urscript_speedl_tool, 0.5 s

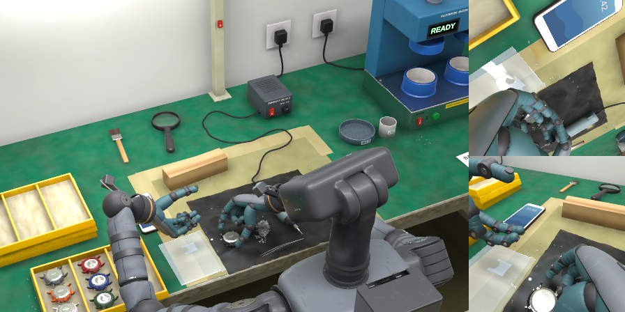R -12 1313 1333, -46 83 -33, -57 1 82, 37, tips 15 11 125, 15 82 125, 7 44 73, -10 39 63, -22 39 57. L -97 1221 1338, 83 1 56, 1 -100 1, 67, tips 15 -5 124, 24 -88 125, 7 -88 125, -10 -40 66, -21 -39 59. Camera 1337, 0 63 78, 100 0 0

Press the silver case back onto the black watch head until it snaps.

speedl(in_tool([0.001, -0.001, -0.143, 0.00, 0.00, 0.00]), a=5) # right
rq_move(125) # right
set_thumb([0.000, -0.015, 0.000]) # right
set_index([0.000, 0.017, 0.000]) # right
set_middle([0.000, 0.000, 0.000]) # right
set_ring([0.000, 0.002, 0.004]) # right
set_little([0.001, 0.000, 0.004]) # right
speedl(in_tool([0.000, 0.000, -0.001, 0.00, 0.00, 0.00]), a=5) # left
rq_move(76) # left
set_thumb([0.000, 0.000, 0.000]) # left
set_index([0.000, 0.000, 0.000]) # left
set_middle([0.000, 0.000, 0.000]) # left
set_ring([0.000, 0.000, 0.000]) # left
set_little([0.000, 0.000, 0.000]) # left
